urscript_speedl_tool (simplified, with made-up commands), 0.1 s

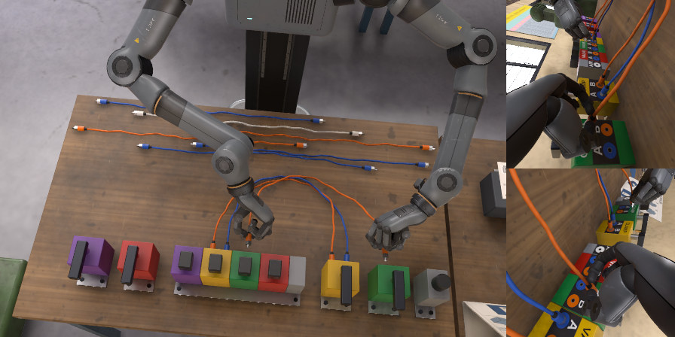R 16 1151 347, -28 69 -66, 96 16 -24, 1, tips 17 33 107, 25 56 109, 6 45 63, -14 43 56. L 350 1148 318, -11 73 -68, 97 22 8, 2, tips 16 -32 108, 25 -56 109, 6 -45 63, -14 -43 56. Base. Camera 1234, 2 90 43, 100 -2 0

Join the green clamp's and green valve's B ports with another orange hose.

right: speedl(in_tool([0.023, -0.008, 0.025, 0.05, 0.16, -0.02]), a=5)
right: rq_move(254)
right: set_thumb([0.000, 0.000, 0.000])
right: set_index([0.000, 0.000, 0.000])
right: set_middle([0.000, 0.000, 0.000])
right: set_ring([0.000, 0.000, 0.000])
left: speedl(in_tool([0.020, 0.005, 0.022, 0.01, 0.07, 0.03]), a=5)
left: rq_move(255)
left: set_thumb([0.000, 0.000, 0.000])
left: set_index([0.000, 0.000, 0.000])
left: set_middle([0.000, 0.000, 0.000])
left: set_ring([0.000, 0.000, 0.000])
set_base([0.000, 0.000, 0.00])
